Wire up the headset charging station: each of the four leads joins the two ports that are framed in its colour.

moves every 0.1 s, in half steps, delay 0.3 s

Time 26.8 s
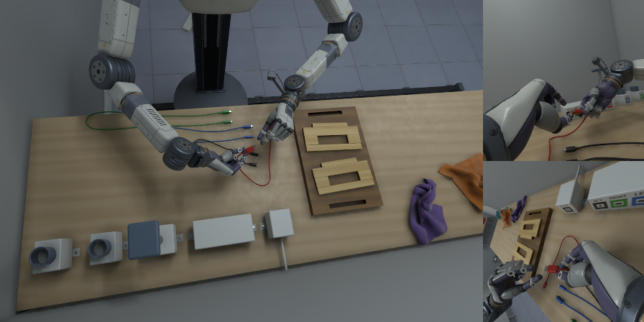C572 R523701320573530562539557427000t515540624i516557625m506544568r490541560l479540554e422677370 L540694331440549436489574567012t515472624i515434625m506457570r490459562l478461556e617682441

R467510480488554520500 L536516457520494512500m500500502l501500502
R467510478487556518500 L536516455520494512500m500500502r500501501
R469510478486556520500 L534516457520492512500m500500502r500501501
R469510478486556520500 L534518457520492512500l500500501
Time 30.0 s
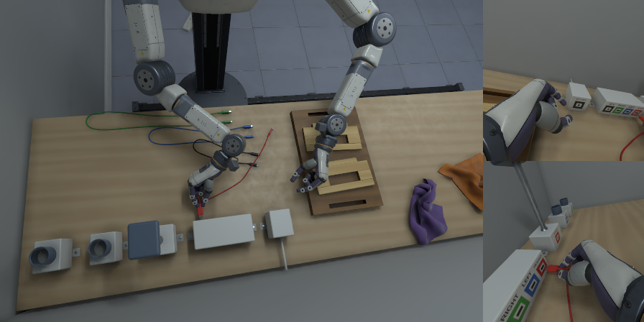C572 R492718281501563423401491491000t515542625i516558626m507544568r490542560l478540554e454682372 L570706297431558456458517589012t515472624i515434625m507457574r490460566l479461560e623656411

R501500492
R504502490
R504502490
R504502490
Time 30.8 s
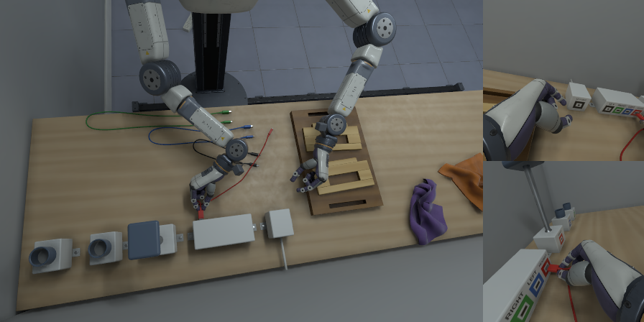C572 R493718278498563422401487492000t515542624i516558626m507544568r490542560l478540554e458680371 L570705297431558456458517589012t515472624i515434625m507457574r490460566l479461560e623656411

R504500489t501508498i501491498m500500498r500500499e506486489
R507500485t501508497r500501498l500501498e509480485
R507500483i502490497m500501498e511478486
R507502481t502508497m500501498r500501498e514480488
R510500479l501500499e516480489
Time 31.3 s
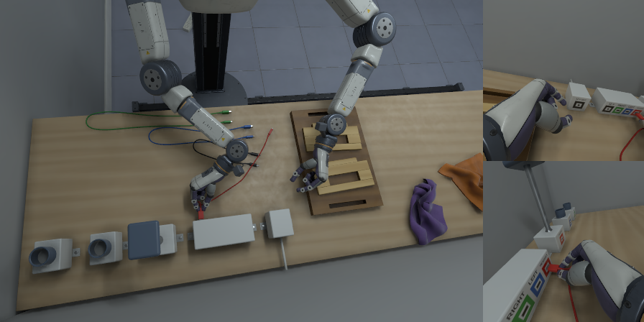C572 R493718278498563422401487492000t514543624i516559626m507544566r490542559l478540554e459679370 L570705297431558456458517589012t515472624i515434625m507457574r490460566l479461560e623656411

R512500480e518480489
R512498478e518480489
hold
R512500480
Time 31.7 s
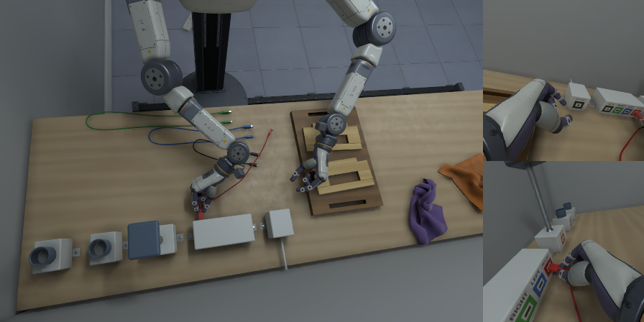C572 R493719277497563422401487493000t514544624i515559626m507545564r490543557l478541552e460676368 L570705297431558456458518589012t515472624i515434625m507457574r490460566l479461560e623656411

hold
hold
R507498485
R503498492e487498494
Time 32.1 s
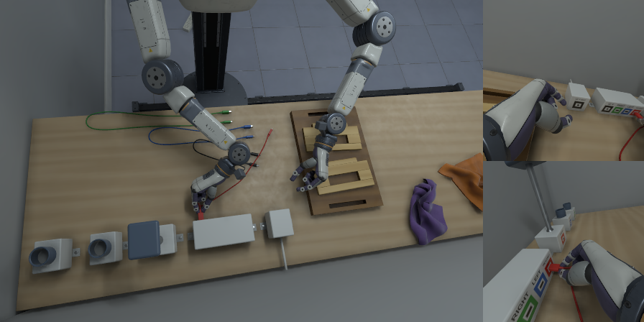C572 R493719276496563423401487494000t513545623i515561626m507545564r490543557l479541552e462675367 L570705298431558456458518589012t515472624i515434625m507457574r490460566l479461560e623656411

R500500498e481500495
R500498502
R499498506
R499498506
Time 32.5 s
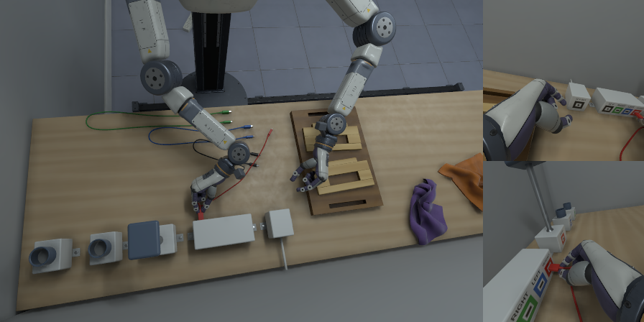C572 R493719276497563422401487493000t513545623i515561626m507545564r490543557l479541552e460675367 L570705297431558456458518589012t515472624i515434625m507457574r490460566l479461560e623656411

R499500506
hold
hold
R502500502l500501500 L493502529502492500500
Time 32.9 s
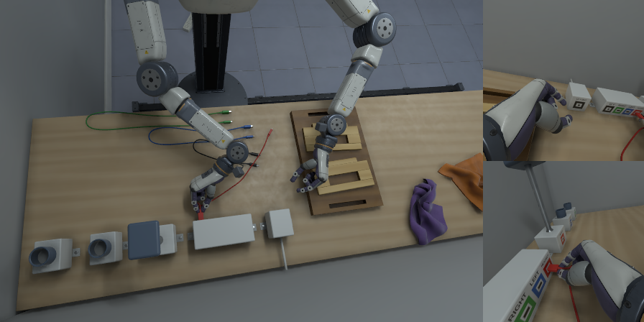C572 R493719277498563422401487492000t515543624i516559626m507545564r490543557l479541552e457675367 L570706297431558456458517589012t515472624i515434625m507457574r490460566l479461560e623656411

Rt500503499i500493498m500500502r500499501l500500501 L488504561506482499500e522492536
Rt500494500i500500499m500497504r500499502l501498503 L480506606513470498500e535486559
R501496504t500488500i499504499m500499508r500499505l500499504 L473504631514462498500e534488565
R502484514t500488500m500500504r500499504l500499503 L468508649518458499500e526498563
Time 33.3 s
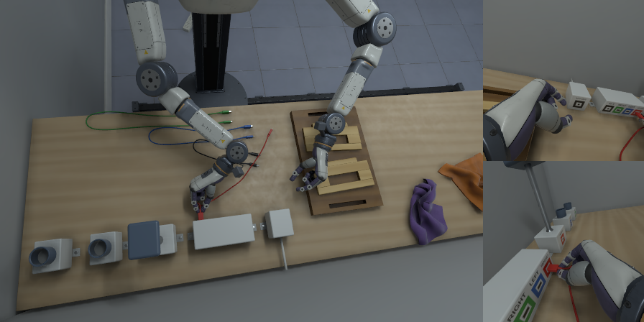C572 R493719277498563422401487492000t515543624i516559626m507545564r490543557l479541552e457676367 L569706300432558455455516588012t515472624i515434625m507457574r490460566l479461560e624656412

R499470530502498498500i499504499m500500503l500499502 L466508650518458499500e516506551
R490452547505492495500i500502500m499500502r500500502l500500502 L469508643518460499500e507514540
R477440561510484492500t500499500m499499503r500500502l500500502 L471510633516462499500e498522524
R465440559515472486500i500500501m500500502l500500502 L472512627516464499500e493530517
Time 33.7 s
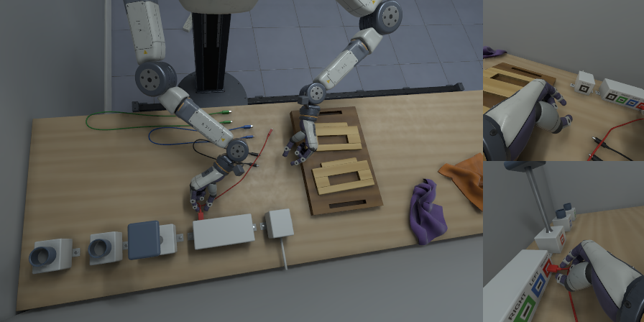C572 R493716280499563422401487491007t515531624i515562625m507544570r490541562l478540556e454676367 L565707327447565445433508573012t515472624i515434625m507457574r490460566l479461560e630655426

R454454553520460481500m500500502r500500502l500500502 L474516627514464498500e486540512
R446468541522452477500 L483522609512472500500
R445476535524450476500r500500502 L495526576508482499500
R446478531525450474500r500499501e360472535 L501522539
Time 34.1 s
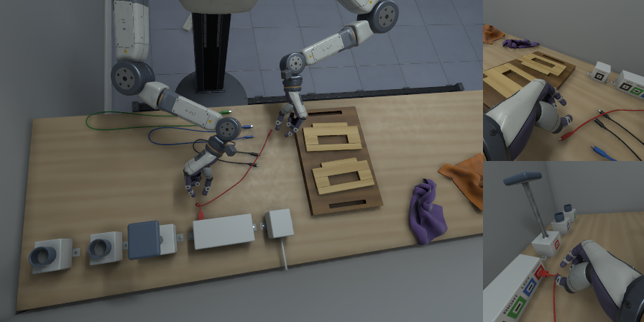C572 R489707290512568428402495478008t515530624i515564626m506543573r490541564l478539558e439678367 L561709349460570441419502558012t515472624i515434625m507457574r490460566l479461560e630658429

R450480530525450474500l501499501e368460538 L502514514
R451480528524448476500
R451480528524448476500
R451480528525448474500
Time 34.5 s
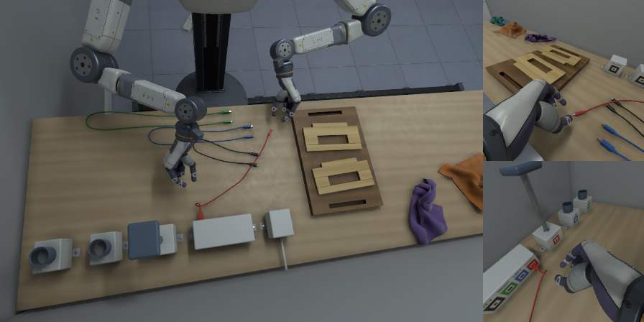C572 R480702298548573451418518446008t515530624i515563626m506543574r490540566l478539559e406674375 L560713362467573440413500549012t515472624i515434625m507457574r490460566l479461560e628664433

R451480528527450474500
R451482528527450474500
R451482526527448474500
R451482526525450474500
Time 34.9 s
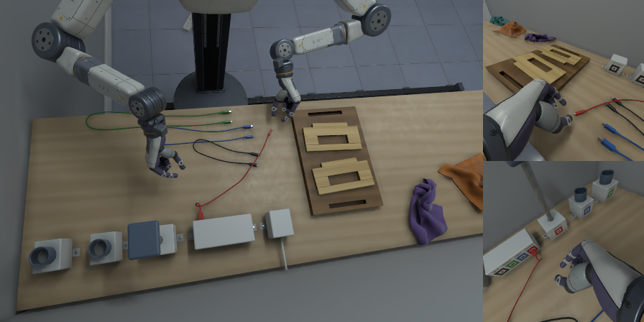C572 R472699304568570479440537429008t515530624i515563626m506543574r490540566l479539560e391667381 L560713362467573440413500549012t515472624i515434625m507457574r490460566l479461560e628664433

R453482524522452475500
R462484522518462479500
R475490518513472484500
R486494512508484491500
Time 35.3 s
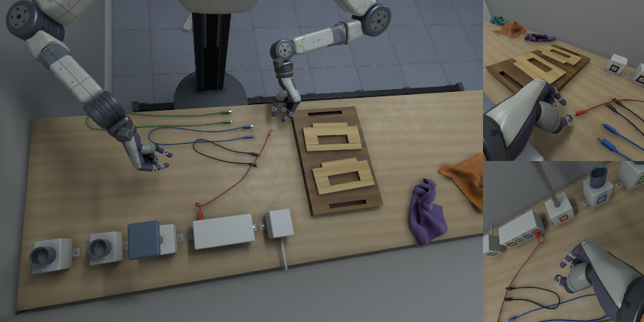C572 R463694311581557518476558422008t515530624i515563626m506543574r490540566l479539560e378657388 L560713362467573440413500549012t515472624i515434625m507457574r490460566l479461560e628664433

R495498505505492497500
hold
hold
hold
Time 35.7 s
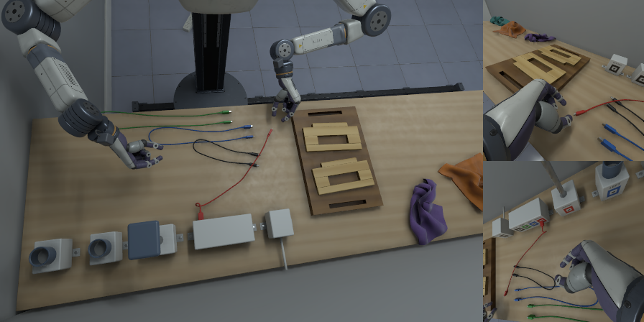C572 R459692315581549532491564424008t515530624i515563626m506543574r490540566l479539560e377656389 L560713362467573440413500549012t515472624i515434625m507457574r490460566l479461560e628664433

L491512482500498500500
L482526464
L476540451500496500500
L478546454
L482540464e473526471
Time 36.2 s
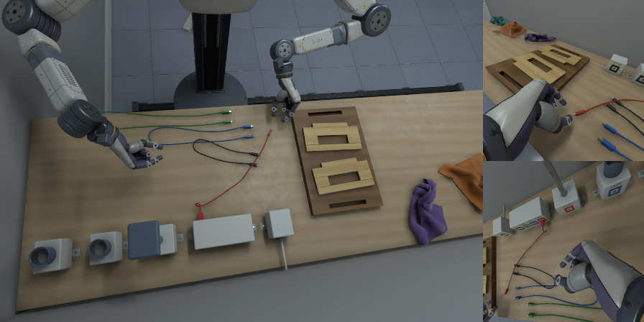C572 R459692315581549532491565424008t515530624i515563626m506543574r490540566l479539560e378656389 L559714362467573440413500549012t515472624i515434625m507457574r490460566l479461560e628664432

L488528478e483514481
Le494504489
L498506498
hold
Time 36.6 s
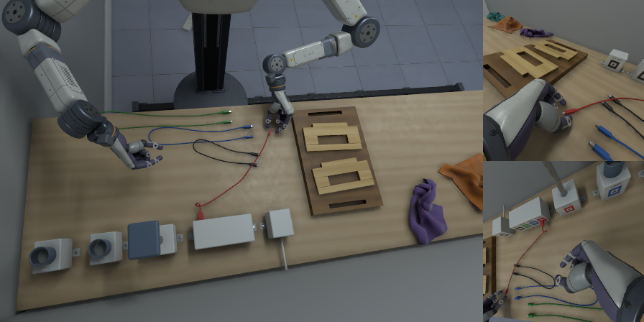C572 R459692314581549532491565424008t515530624i515563626m506543574r490540566l479539560e378656389 L555722353468573440412500547012t515472624i515434625m507457574r490460566l479461560e621671425

hold
hold
Lt500496500i500505500
hold
